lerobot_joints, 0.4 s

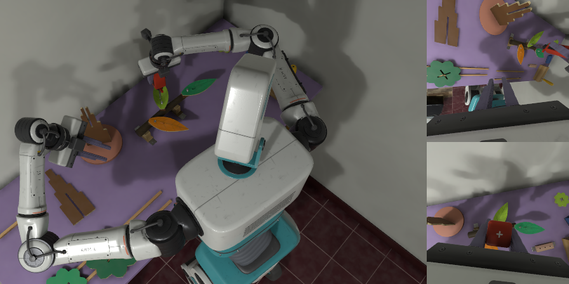R joints 104 17 -94 81 -97 86 -106, 582 -68 229, 35 -5 -94, -17 -99 -1, 42. L joints 76 62 -44 104 -61 107 -99, 384 241 312, -9 -50 -86, 52 -76 39, 24. Torso joints 383. Base. Camera -269 353 1422, 38 -31 -87, -60 -80 2
{"right_j1.pos": 103.5, "right_j2.pos": 17.5, "right_j3.pos": -94.2, "right_j4.pos": 81.5, "right_j5.pos": -96.6, "right_j6.pos": 85.5, "right_j7.pos": -105.9, "right_grip.pos": 33, "left_j1.pos": 76.0, "left_j2.pos": 62.5, "left_j3.pos": -43.7, "left_j4.pos": 103.6, "left_j5.pos": -60.6, "left_j6.pos": 106.8, "left_j7.pos": -98.9, "left_grip.pos": 19, "t1.pos": 383.4, "forward.pos": 0.0, "left.pos": 0.0, "turn_left.pos": 0.0}

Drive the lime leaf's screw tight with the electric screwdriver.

{"right_j1.pos": 102.9, "right_j2.pos": 17.1, "right_j3.pos": -94.9, "right_j4.pos": 81.0, "right_j5.pos": -96.9, "right_j6.pos": 85.3, "right_j7.pos": -106.1, "right_grip.pos": 25, "left_j1.pos": 76.2, "left_j2.pos": 62.2, "left_j3.pos": -43.8, "left_j4.pos": 103.2, "left_j5.pos": -60.7, "left_j6.pos": 107.0, "left_j7.pos": -98.8, "left_grip.pos": 19, "t1.pos": 382.9, "forward.pos": 0.0, "left.pos": 0.0, "turn_left.pos": 0.0}
